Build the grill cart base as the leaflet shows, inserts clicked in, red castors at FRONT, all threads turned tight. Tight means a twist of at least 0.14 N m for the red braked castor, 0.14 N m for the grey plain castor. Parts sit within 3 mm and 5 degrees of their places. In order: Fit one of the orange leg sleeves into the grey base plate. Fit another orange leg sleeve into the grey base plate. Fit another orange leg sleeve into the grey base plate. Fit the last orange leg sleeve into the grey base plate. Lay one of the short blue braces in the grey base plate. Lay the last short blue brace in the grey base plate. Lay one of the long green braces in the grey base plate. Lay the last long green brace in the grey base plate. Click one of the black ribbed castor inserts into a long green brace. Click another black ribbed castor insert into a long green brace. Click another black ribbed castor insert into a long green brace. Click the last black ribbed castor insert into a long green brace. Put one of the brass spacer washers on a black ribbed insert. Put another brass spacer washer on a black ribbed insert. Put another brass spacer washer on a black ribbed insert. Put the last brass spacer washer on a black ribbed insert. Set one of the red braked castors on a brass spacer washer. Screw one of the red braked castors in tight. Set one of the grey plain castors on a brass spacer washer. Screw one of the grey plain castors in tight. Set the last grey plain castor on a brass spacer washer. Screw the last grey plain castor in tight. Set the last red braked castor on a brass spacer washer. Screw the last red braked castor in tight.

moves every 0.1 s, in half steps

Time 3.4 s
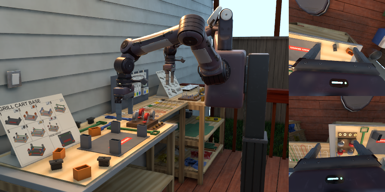C510 R542568747500600500466500406110e616480737 L479578563500600500466500406110e543489527

R502498500 L502498500
R502494500 L502492500
R502480500e496482500 L502480500e496480504
R504462500e496464500 L504464498e496464502
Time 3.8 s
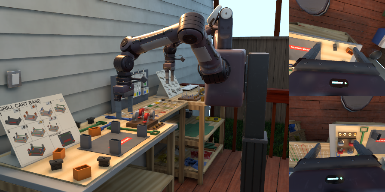C510 R542565747500600500466500406110e616478737 L478574563500600500466500406110e543487527

R504454498e496456500 L504454498e498456502
R504456498e494458500 L504454500e496456504
R502462500e492460501 L502460500e494458504
R502476500e492470503 L502476500e494470504
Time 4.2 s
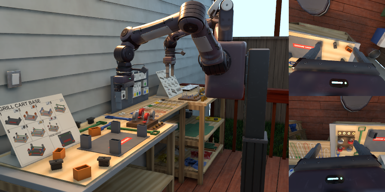C510 R542555747500600500466500406110e616468737 L479565563500600500466500406110e543478527

hold
R502500500
hold
hold
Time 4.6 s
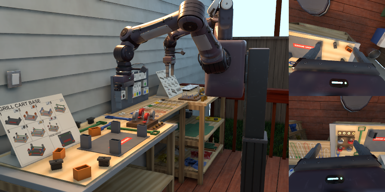C510 R542556747500600500466500406110e616467738 L479565563500600500466500406110e543476527

hold
hold
L502498496
L501498490502498502500
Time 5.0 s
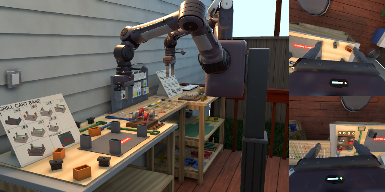C510 R542555747500600500466500406110e616467738 L479565562500600500466500406110e543476527

L499496482502496502500
L500496476502494502500
L500498470504492502500
L500498464504492504500
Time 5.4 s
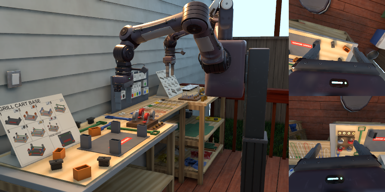C510 R542555747500600500466500406110e616467738 L478565556498600503471502404110e546478524

L501500462506492504500e517510483
L501504458506490502500
L503508456508490503500
L505512454508490503500
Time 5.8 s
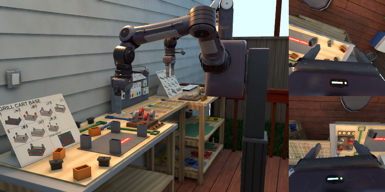C510 R542555747500600500466500406110e616467738 L478566547495600508478507403110e551482519

L505516454508490503500
L507522458510490503500
L510528465512492503500e518544473
L512534471512494501500e514552473
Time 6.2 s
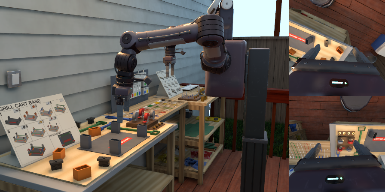C510 R542555747500600500466500406110e616467738 L479572538493598516484515402110e556490513

L512540477512496499500e508552476
L509546487512498499500e503552480
L508550497512500499500e499554484
L508552507512502499500e493560487
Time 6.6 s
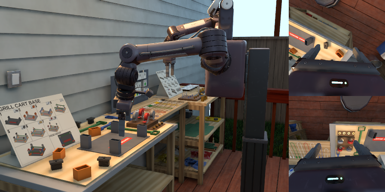C510 R542555747500600500466500406110e616467738 L480582535494597525486524404110e558501508

L505552516510506499500e487560491
L502554526510510497500e476560496
L500552532508512497500e472554500
L495546538506514498500e468548504
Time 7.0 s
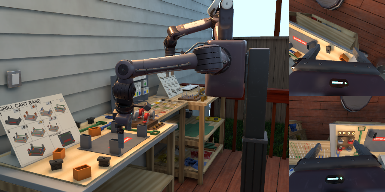C510 R542555747500600500466500406110e616467738 L480594540498594533480532407110e554513507

L493542542506516498500e463540510
L491536543504518500500e459534513
L491532543500520500500e461532517
L487524541498522502500e457528519
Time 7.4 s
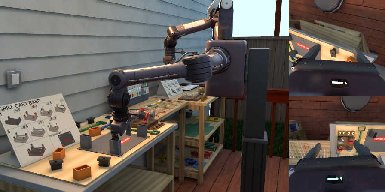C510 R542555747500600500466500406110e616467738 L477604551504594535465534413110e546521510

L483518539496522502500e454522523
Re494500498 L480512533494522504500e452504525
L478504527492522505500e454494525
L475498520488524505500e456488529
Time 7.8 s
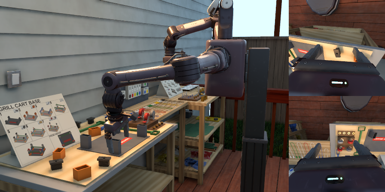C510 R542555747500600500466500406110e616466738 L473606557507595530452530417110e537523515

L477496514488522505500e458484527
L475488508487518507500e466482524
L474484502485518507500e468480526
L474484496486516505500e468476524
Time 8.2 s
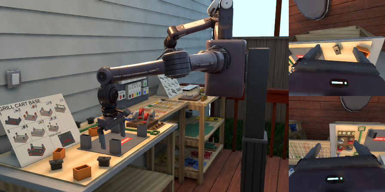C510 R542555747500600500466500406110e616466738 L467605559507598519438519424110e529519520

L474480492486514505500e472476524
L477476488485512507500e479478521
L481476489487510507500e483476519
L483478487488508505500e485476517
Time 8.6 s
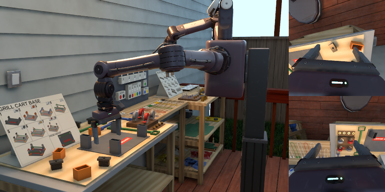C510 R542555747500600500466500406110e616467737 L460599556503600507430507429110e525514524

L483478487490508505500e485482517
L487482489492506503500e487480517
L491486489492504503500
L494486494
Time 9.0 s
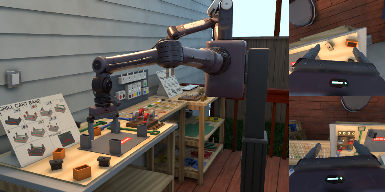C510 R542555747500600500466500406110e616467737 L457596554500600501427501432110e523510526

L498490496498502502500
hold
hold
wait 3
L504498502
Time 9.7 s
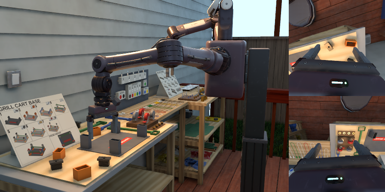C510 R542555747500600500466500406110e616467737 L456595553500600500426500432110e523509526

L506496502
hold
hold
hold
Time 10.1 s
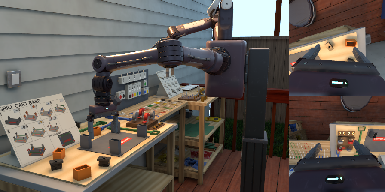C510 R542555747500600500466500406110e616467737 L457595554500600500427500432110e524509526

L488514493500500500477
L475530488
L461544483
L451554479
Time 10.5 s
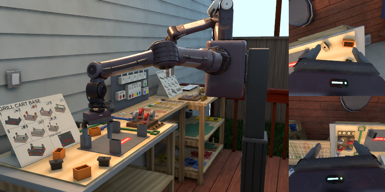C510 R542555747500600500466500406110e616467737 L450603551500600500427501432099e519511531

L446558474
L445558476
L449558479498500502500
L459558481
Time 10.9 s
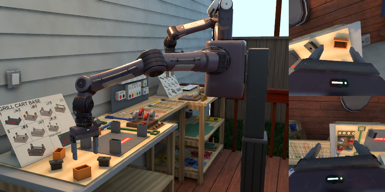C510 R542555747500600500466500406110e616467737 L438617545501600500427500432087e509519545

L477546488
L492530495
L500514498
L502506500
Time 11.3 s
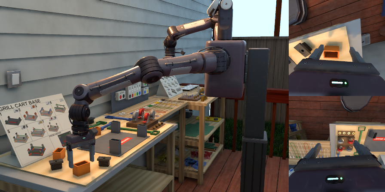C510 R542555747500600500466500406110e616467737 L435623544500600500427500432087e506526553

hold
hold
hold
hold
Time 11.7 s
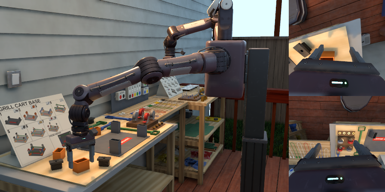C510 R542555747500600500466500406110e616467737 L435624544500600500427500432087e506527554

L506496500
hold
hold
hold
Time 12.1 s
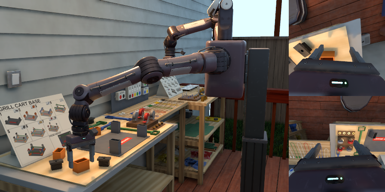C510 R542555747500600500466500406110e616467737 L435623544500600500427500432087e506527553

L503486510504498502500
L498476524510498507500
L493482544515496515500
L486492561521494521500
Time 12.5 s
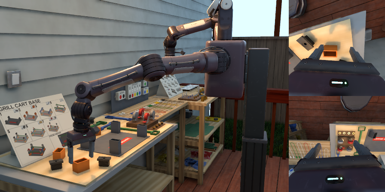C510 R542555747500600500466500406110e616467737 L433621550494600506428500431087e509524546

L481496567524492524500
L480498565524492524500
L487504547517496517500
L494512528509498509500
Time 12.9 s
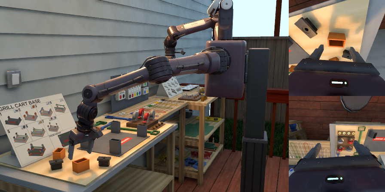C510 R542555747500600500466500406110e616467737 L429621563477595522431500427087e514525537

L499512514506498504500
L500506506
L502500502
hold
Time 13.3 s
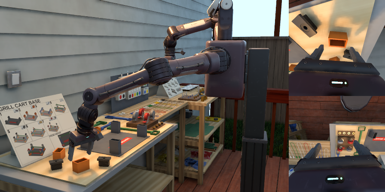C510 R542555747500600500466500406110e616467737 L428623565476594523432501427087e514527537

L504498500
hold
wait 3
L502500498
hold
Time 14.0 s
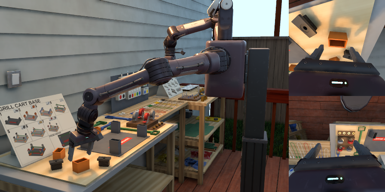C510 R542555747500600500466500406110e616467737 L428623564476594523432500427087e514527537

hold
hold
L502518500500500502500
L500538500
L500538500
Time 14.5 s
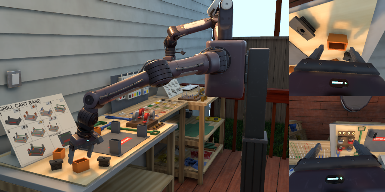C510 R542555747500600500466500406110e616467737 L428628564475594523432500427087e514529538

L502526502502498502469
L502514500
L504506500500500500500
L502500502
